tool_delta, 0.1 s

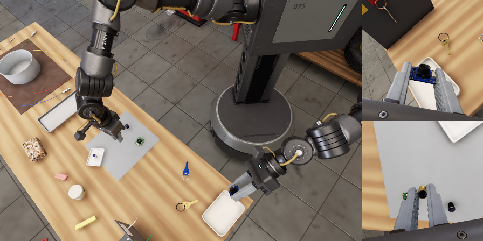R -279 740 348, 9 99 -7, -86 11 50, 13. L 113 698 143, -76 50 -41, -5 59 81, 31. Camera 819, -6 87 49, 100 6 0

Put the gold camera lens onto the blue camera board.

R497446486513503458496 L500500500500500500490
